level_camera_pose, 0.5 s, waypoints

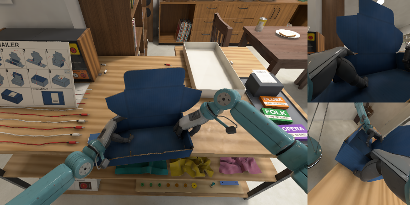R 129 533 331, -1 100 1, -100 -1 -1, 4, tips 19 44 121, 21 62 124, 4 64 126. L -93 522 362, 76 50 41, 9 55 -83, 58, tips 16 -12 121, 21 -85 126, 4 -85 126. Base. Head 0 46. Camera 554, 0 72 70, 100 0 0
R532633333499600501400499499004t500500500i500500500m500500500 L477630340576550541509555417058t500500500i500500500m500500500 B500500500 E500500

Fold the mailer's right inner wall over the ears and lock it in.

R533630334505599515400505502011t500497500i500505500m500505500 L477633340576551540508554416066t494510500i500503500
